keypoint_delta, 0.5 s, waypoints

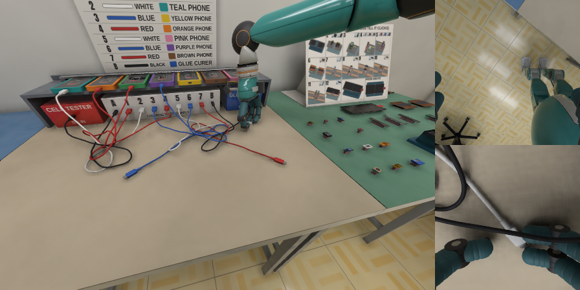R 108 252 416, 15 97 -16, 54 5 84, 25, tips 0 -22 130, 12 21 130, -12 21 131. L -401 -235 -157, 0 100 0, 70 0 72, 126, tips 0 75 145, 12 -74 147, -12 -74 147. Base. Head -46 39. Camera 256, 0 63 78, 100 0 0

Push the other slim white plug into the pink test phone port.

R503500467498501496503501504t500500500i500500500m500500500 L500500500500500500500501500 B500500500 E501500
